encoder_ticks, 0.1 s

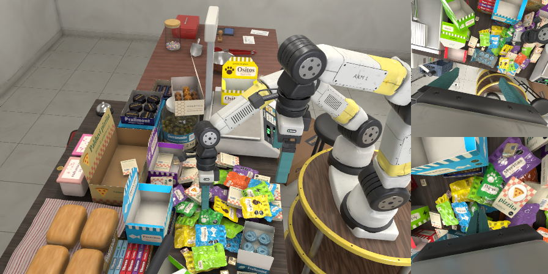R joints -26 49 -1 75 10 55 12, 645 177 85, -3 29 -96, 12 -95 -29, 2. L joints 10 6 -7 66 -8 106 -19, 463 348 473, 0 0 -100, 0 -100 0, 110. Camera 600 996 1046, 5 -78 -63, -100 -9 3
1752,2601,2035,2902,2166,2676,2189,2,2158,2112,1965,2795,1953,3253,1827,110

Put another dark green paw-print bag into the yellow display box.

1737,2586,2017,2880,2131,2729,2188,0,2158,2112,1965,2795,1953,3252,1827,110
